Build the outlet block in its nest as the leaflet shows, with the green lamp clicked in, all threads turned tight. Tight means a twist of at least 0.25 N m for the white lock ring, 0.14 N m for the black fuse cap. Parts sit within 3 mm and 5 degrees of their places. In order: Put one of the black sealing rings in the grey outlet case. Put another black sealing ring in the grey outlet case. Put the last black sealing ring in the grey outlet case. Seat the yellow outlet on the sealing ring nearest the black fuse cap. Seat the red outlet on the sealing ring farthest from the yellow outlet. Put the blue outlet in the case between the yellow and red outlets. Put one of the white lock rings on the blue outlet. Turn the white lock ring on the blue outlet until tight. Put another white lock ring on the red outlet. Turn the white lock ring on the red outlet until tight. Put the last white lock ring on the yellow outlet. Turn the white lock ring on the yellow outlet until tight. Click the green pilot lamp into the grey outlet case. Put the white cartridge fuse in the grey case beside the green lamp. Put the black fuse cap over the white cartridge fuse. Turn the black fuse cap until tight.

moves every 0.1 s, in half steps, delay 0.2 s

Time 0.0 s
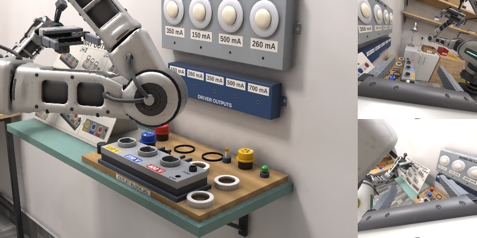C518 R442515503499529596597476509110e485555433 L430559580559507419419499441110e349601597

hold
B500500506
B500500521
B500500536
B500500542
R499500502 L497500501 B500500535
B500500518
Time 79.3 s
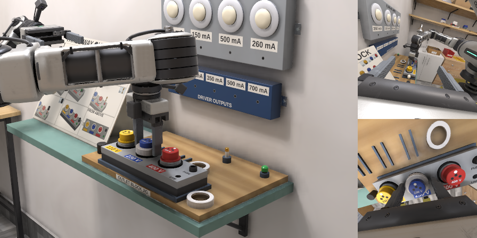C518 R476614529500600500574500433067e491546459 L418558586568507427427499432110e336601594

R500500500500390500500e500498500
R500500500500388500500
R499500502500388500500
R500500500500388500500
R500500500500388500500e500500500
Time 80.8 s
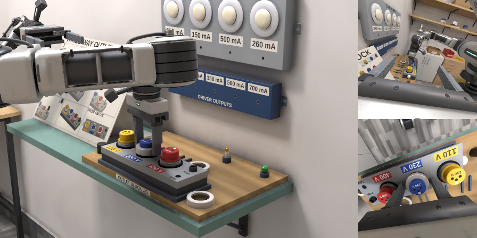C518 R476614529500600500435500576067e491547459 L418558586568507427427499432110e336601594

R500500500500404500500
R500500500500422500500
R500500500500456500500
hold
hold
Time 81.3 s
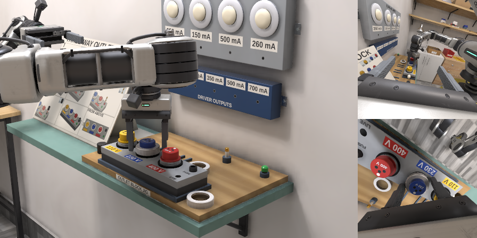C518 R476614529500600500400500499067e491547459 L418558586568507427427499432110e336601594

R500500500500500500478
hold
hold
hold
hold
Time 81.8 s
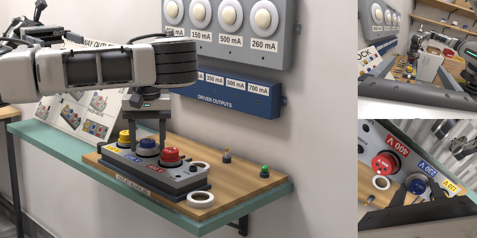C518 R476614529500600500400500498056e491547459 L418558586568507427427499432110e336601594

R500500500500520500500
R500500500500552500500
R500500500500580500500
R500500500500598500500
R500500500500608500500e499492502
R500500500498612499500
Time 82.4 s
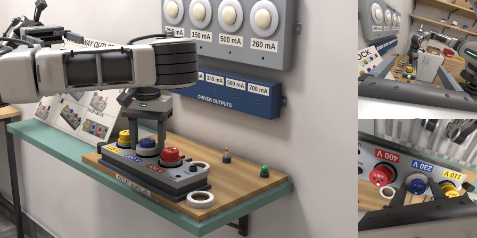C518 R476614529500600500409500541056e491547459 L418558586568507427427499432110e336601594

R500500500498612499500
R500500500500610500500
R500500500498610499500
R500500500498612499500
R500500500498612499500e500494500
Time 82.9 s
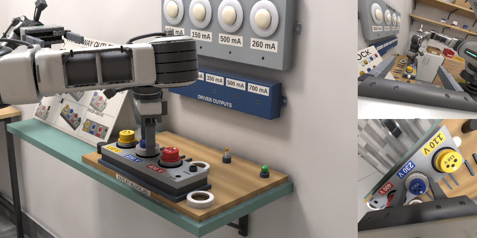C518 R476614529500600500499500600056e491547459 L418558586568507427427499432110e336601594

R500500500498610499500
R500500500498610499500
R499500502500612500500
R499500502500612500500
R499500502500612500500e500492500
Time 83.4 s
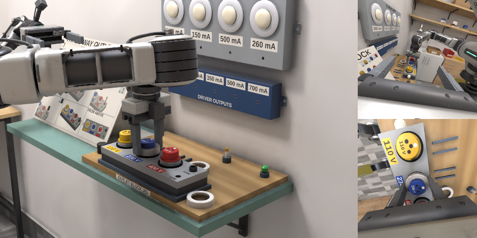C518 R476614528500600500586500552056e491547459 L418558586568507427427499432110e336601594

R499500502500610500500
R501500503500610500500
R501500503500612500500
R502500501500612500500
R502500501500612500500e500496500
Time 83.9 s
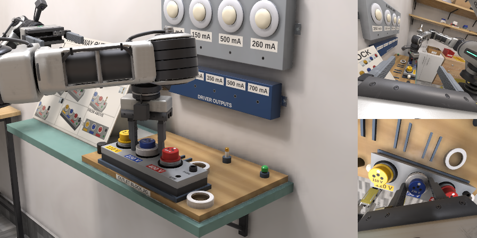C518 R476614528500600500593500462056e491546459 L418558586568507427427499432110e336601594

R502500501500612500500
R502500501501610498500
R502500501501610498500
R502500501500612500500e499494502
R502500501500612500500
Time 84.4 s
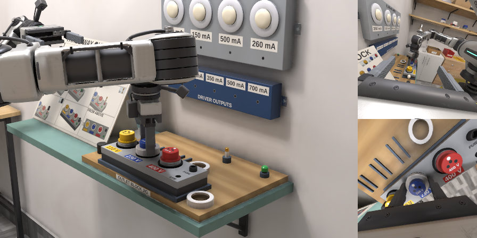C518 R476614528500600500504500400056e491546459 L418558586568507427427499432110e336601594

R502500501500602500500
R502500501500588500500
R502498501500560500500
R500498500500528500500
hold
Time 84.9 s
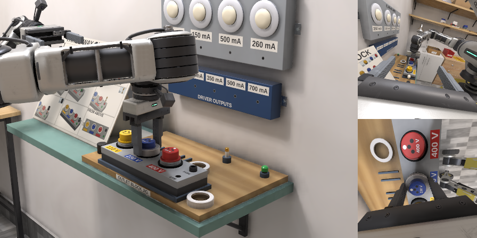C518 R476614529500600500431500428056e491545459 L418558586568507427427499432110e336601594

R502498501
R502498501500504500512
hold
hold
hold
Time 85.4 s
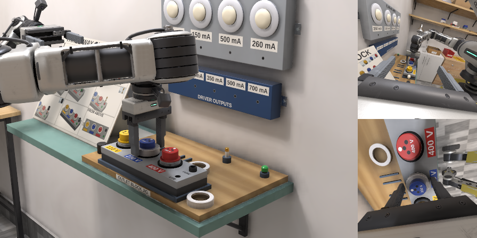C518 R476614529500600500427500432067e491545459 L418558586568507427427499432110e336601594

R498486499
R501470498498498499500
R506456489497484496500
R513452480496468495500
R524462470495448493500
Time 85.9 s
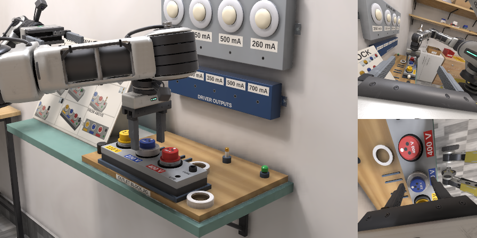C518 R476610528500600499428500431067e491544459 L418558586568507427427499432110e336601594

R529476459492430489500e499482465
R537488449493414484500e498488449
R543496446494402481500e497498435
R546500445500396479500e492504416
R544500449504396480500
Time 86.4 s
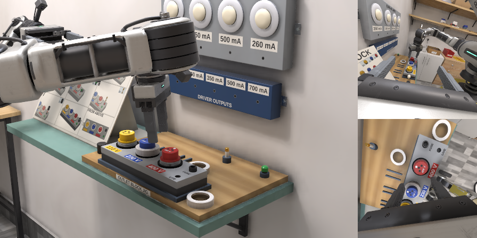C518 R484602518512599498482500402067e490539450 L418558587568507427427499432110e336601594

R540500449506398481500
R538498452508400482500
R533498457510406485500
R529500459513412489500
R526502462514416492500
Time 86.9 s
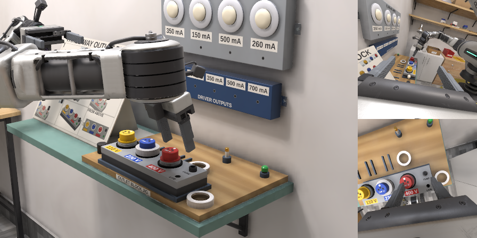C518 R495602504522595522569500428067e485543423 L418558586568507427427499432110e336601594

R526502462513420493500
R523502462514422496500
R520510463515424497500
R518522462514426499500
R516538467512438500500
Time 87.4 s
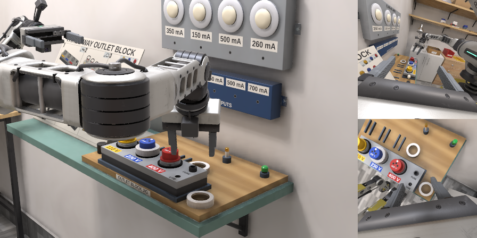C518 R502602494502590545600501495067e473550404 L418558586568507427427499432110e336601594

R510550478508456502500
R504546489504476502500
R500532496501490498500
R498516499
hold
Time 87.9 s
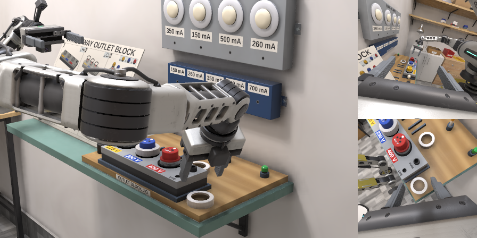C518 R505613487481586548593501535067e473552403 L418558586568507427427499432110e336601594

hold
R500512500
R500526500499500502500
R498542499e509498509
R498548499
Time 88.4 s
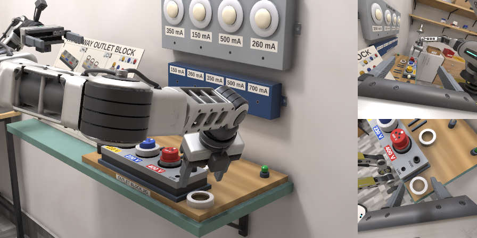C518 R505616487482586548593500536067e473552404 L418558586568507427427499432110e336601594

R500538500
R500522500
R500508500
R500502500
hold
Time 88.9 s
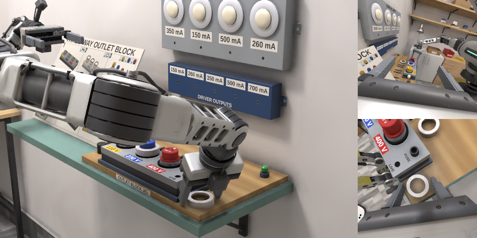C518 R504625487481586548593501536067e475553406 L418558586568507427427499432110e336600593

hold
R500500500500500500478
hold
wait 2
R500492500
R500478500
